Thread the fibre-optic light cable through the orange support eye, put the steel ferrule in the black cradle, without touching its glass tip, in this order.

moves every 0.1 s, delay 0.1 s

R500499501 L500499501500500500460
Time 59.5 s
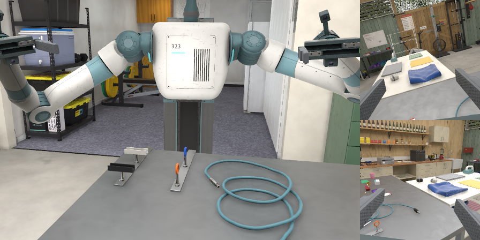C516 R412509442570507429429514431128e366566548 L590508423469507405406510531128e670543533

L502505504501502500460
L506514508502506500460
L510526514504510499460
L513535519505514499460
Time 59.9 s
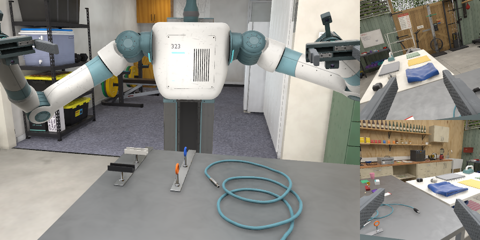C516 R412510441570507429429514431128e366566548 L591511424466509406407509535067e671541536

L513543522506516500484
L509552521505518502500e517434543
L503559520505518504500
L496563519503518506500
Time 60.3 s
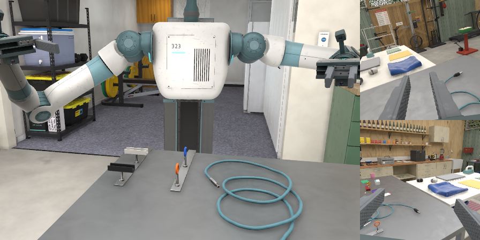C516 R412509442570507429429514431128e366566548 L595526431449514415415506552036e680522555

L492558517503516506500
L492543514503513504500
L493528512504510502500
R500499502 L494522512505509500500
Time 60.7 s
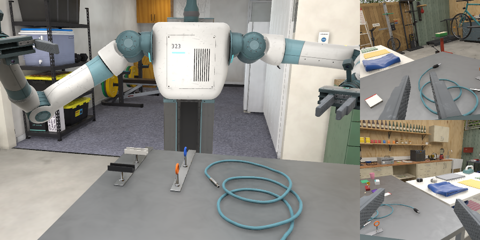C516 R412509441570507429429514431128e366566548 L592544435434513426425499566036e680518556

L494520512505508499500
L492519510506508498500
L487519509507507497500
L484518507509507496500
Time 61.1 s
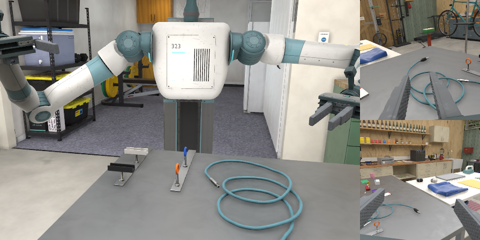C516 R412509442570507429429514431128e366566548 L590551438427518434432496573036e680517555

L480517506510506494500
L478514504510504493500
L476512504509503493500
L477509503508501493500
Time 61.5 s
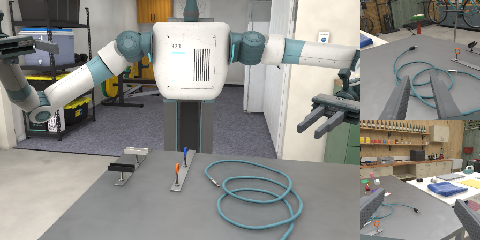C516 R412509442570507429429514431128e366566548 L583557440425530441437492577036e679518550

L477507504508500493500
L476504503508499493500
L475503504508498493500
L475502504507497493500
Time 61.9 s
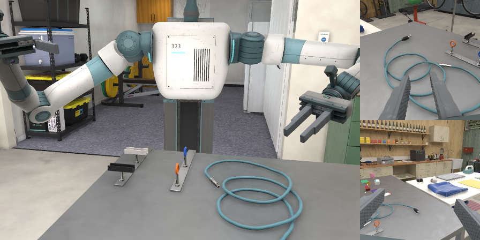C516 R412509442570507429429514431128e366566548 L575560441427541445436490576036e678516543

L470501506508496492500e491506471
L463499508509495490500e487513462
L456498510510493489500e480513449
L449499511511491487500
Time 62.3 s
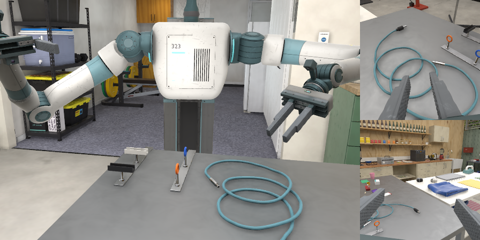C516 R412509442570507429429514431128e366566548 L563560443435554447432489573036e675517533

L444503513512489486500
L442510515512488485500
L443519516512487486500e430509408
L447527516510488487500e425511417
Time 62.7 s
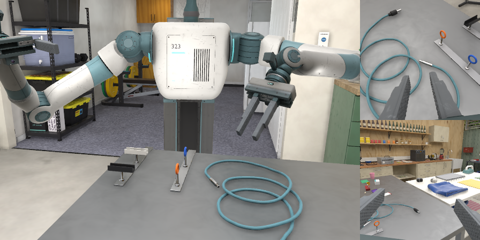C516 R412509442570507429429514431128e366566548 L544562448451571449422492562036e662521508

L453533515509489488500e424513430
L461535514507491490500e432517447
L469534512506493492500
L477531510505494494500
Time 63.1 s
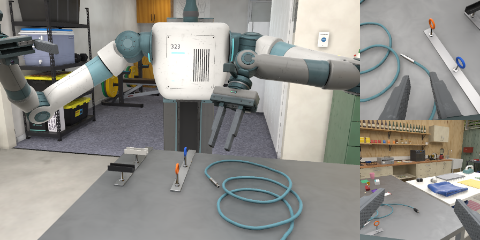C516 R411510441570507429429514431128e366566548 L528574452468581451414497551036e636526482

L483525507503496495500
L490516505
hold
hold
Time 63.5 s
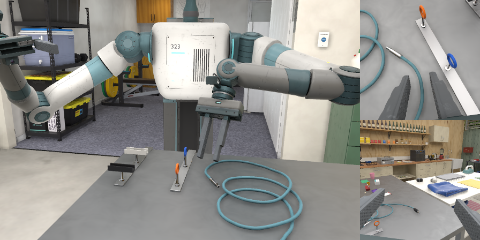C516 R411510442570507429429514431128e366566548 L522582455475584453412500547036e623531475

hold
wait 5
L502504501501499500500
L502509501
L501513500
